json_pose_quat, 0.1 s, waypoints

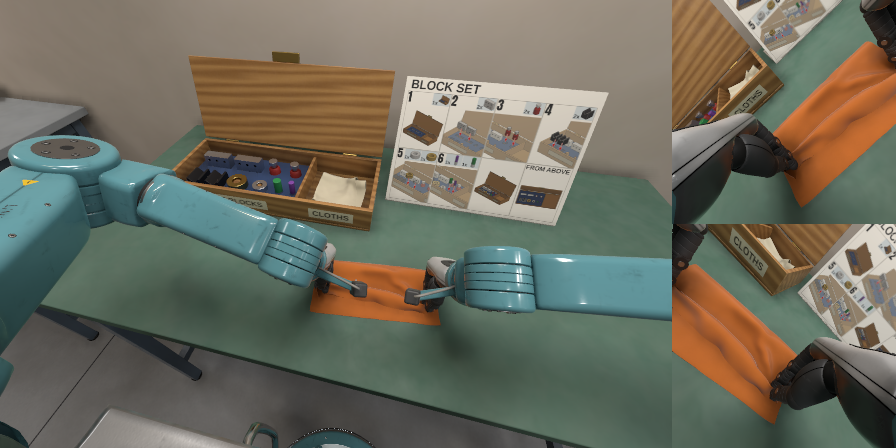R 407 -111 20, -16 -1 -99, 99 5 -16, 0, tips 16 39 125, 22 50 125, 4 45 123. L 395 96 21, -16 -1 -99, -99 -6 16, 0, tips 12 -52 122, 21 -44 123, 3 -55 128. Base. Head 12 48. Camera 149 16 492, 66 14 -74, 21 -98 0
{"right": {"position": [0.407, -0.111, 0.020], "rotation": [0.056, -0.686, -0.723, 0.060], "gripper": 0.000, "thumb": [0.016, 0.039, 0.125], "index": [0.022, 0.050, 0.125], "middle": [0.004, 0.045, 0.123]}, "left": {"position": [0.395, 0.096, 0.021], "rotation": [0.058, 0.725, -0.684, -0.056], "gripper": 0.000, "thumb": [0.012, -0.052, 0.122], "index": [0.021, -0.044, 0.123], "middle": [0.003, -0.055, 0.128]}, "base": [0.000, 0.000, 0.000], "head": [0.211, 0.836]}

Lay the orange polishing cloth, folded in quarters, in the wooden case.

{"right": {"rotation": [0.063, -0.685, -0.724, 0.063], "thumb": [0.020, 0.074, 0.107], "index": [0.018, 0.026, 0.113], "middle": [0.005, 0.038, 0.119]}, "left": {"rotation": [0.064, 0.724, -0.684, -0.061], "thumb": [0.019, -0.077, 0.108], "index": [0.018, -0.027, 0.113], "middle": [0.005, -0.039, 0.119]}, "base": [0.000, 0.001, 0.000]}
